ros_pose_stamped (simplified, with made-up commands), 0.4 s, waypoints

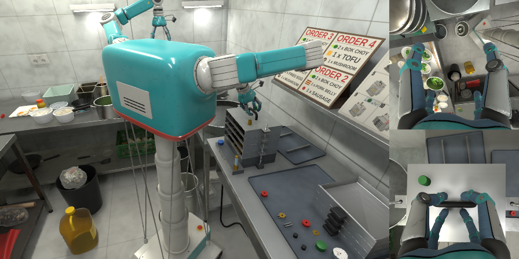R 389 -228 262, 41 -25 -88, -91 -22 -37, 37, tips 0 -25 123, 25 0 123, 0 25 123, -25 0 123. L 397 416 536, 0 0 -100, 0 -100 0, 126, tips 0 73 123, 73 0 123, 0 -73 123, -73 0 123. Base. Camera -541 -649 746, 65 56 -52, 65 -76 -2
right_pose: {position: {x: 0.3888, y: -0.2280, z: 0.2623}, orientation: {x: -0.740, y: 0.625, z: -0.246, w: 0.039}}
right_gripper: {position: 0.0367}
right_thumb: {thumb_x: 0.0000, thumb_y: -0.0251, thumb_z: 0.1229}
right_index: {index_x: 0.0253, index_y: 0.0000, index_z: 0.1231}
right_middle: {middle_x: 0.0000, middle_y: 0.0250, middle_z: 0.1234}
right_ring: {ring_x: -0.0252, ring_y: 0.0000, ring_z: 0.1234}
left_pose: {position: {x: 0.3966, y: 0.4157, z: 0.5361}, orientation: {x: -1.000, y: 0.000, z: -0.001, w: 0.000}}
left_gripper: {position: 0.1261}
left_thumb: {thumb_x: 0.0000, thumb_y: 0.0727, thumb_z: 0.1231}
left_index: {index_x: 0.0728, index_y: 0.0000, index_z: 0.1231}
left_middle: {middle_x: 0.0000, middle_y: -0.0728, middle_z: 0.1231}
left_ring: {ring_x: -0.0728, ring_y: 0.0000, ring_z: 0.1231}
base: {forward: 0.0000, left: 0.0000, turn_left: 0.000}

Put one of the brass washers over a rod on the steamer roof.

right_pose: {position: {x: 0.3884, y: -0.2281, z: 0.2995}, orientation: {x: -0.740, y: 0.625, z: -0.246, w: 0.039}}
right_gripper: {position: 0.0366}
right_thumb: {thumb_x: 0.0000, thumb_y: -0.0249, thumb_z: 0.1228}
right_index: {index_x: 0.0252, index_y: 0.0000, index_z: 0.1232}
right_middle: {middle_x: 0.0000, middle_y: 0.0254, middle_z: 0.1233}
right_ring: {ring_x: -0.0251, ring_y: 0.0000, ring_z: 0.1235}
left_pose: {position: {x: 0.3965, y: 0.4156, z: 0.5361}, orientation: {x: -1.000, y: 0.000, z: -0.001, w: 0.000}}
base: {forward: 0.0000, left: 0.0000, turn_left: 0.001}
